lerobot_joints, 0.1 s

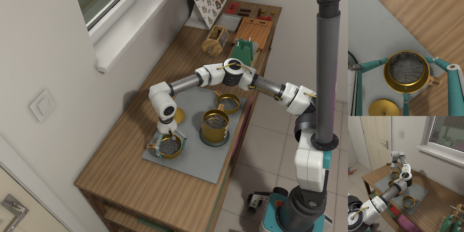R joints 119 7 -93 61 -79 94 -141, 668 92 42, 0 0 -100, 96 27 0, 114, tips 0 -61 199, 55 32 200, -56 32 199. Torso joints 146. Camera 278 726 1156, 31 -56 -77, -90 -42 -6
{"j1.pos": 118.6, "j2.pos": 6.8, "j3.pos": -93.5, "j4.pos": 61.4, "j5.pos": -79.1, "j6.pos": 93.6, "j7.pos": -140.8, "grip.pos": 65, "thumb_x.pos": 0.0, "thumb_y.pos": -61.5, "thumb_z.pos": 198.7, "index_x.pos": 55.4, "index_y.pos": 32.1, "index_z.pos": 199.5, "middle_x.pos": -55.7, "middle_y.pos": 32.2, "middle_z.pos": 199.3, "t1.pos": 145.8}

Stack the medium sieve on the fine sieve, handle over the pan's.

{"j1.pos": 122.6, "j2.pos": 8.3, "j3.pos": -92.1, "j4.pos": 62.7, "j5.pos": -76.5, "j6.pos": 97.1, "j7.pos": -130.0, "grip.pos": 57, "thumb_x.pos": 0.0, "thumb_y.pos": -27.1, "thumb_z.pos": 195.2, "index_x.pos": 4.7, "index_y.pos": 3.7, "index_z.pos": 190.5, "middle_x.pos": -4.7, "middle_y.pos": 4.0, "middle_z.pos": 190.3, "t1.pos": 145.8}
